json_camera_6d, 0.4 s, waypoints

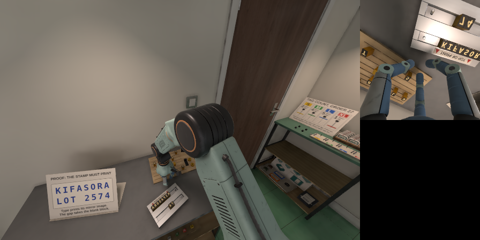R -75 343 701, 6 85 53, -88 30 -38, 29, tips 0 -22 146, 19 11 146, -20 11 146. Base. Camera 726, 0 -85 -52
{"arm": {"position": [-0.075, 0.343, 0.701], "rotation": [0.480, 0.443, -0.757, -0.875, 0.298, -0.381], "gripper": 0.029, "thumb": [0.000, -0.022, 0.146], "index": [0.019, 0.011, 0.146], "middle": [-0.020, 0.011, 0.146]}, "base": [0.000, 0.000, 0.000]}

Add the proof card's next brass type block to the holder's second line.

{"arm": {"position": [-0.098, 0.321, 0.763], "rotation": [0.361, 0.486, -0.796, -0.930, 0.246, -0.271], "gripper": 0.028, "thumb": [0.000, -0.022, 0.146], "index": [0.020, 0.011, 0.146], "middle": [-0.020, 0.011, 0.146]}, "base": [0.000, 0.000, 0.000]}
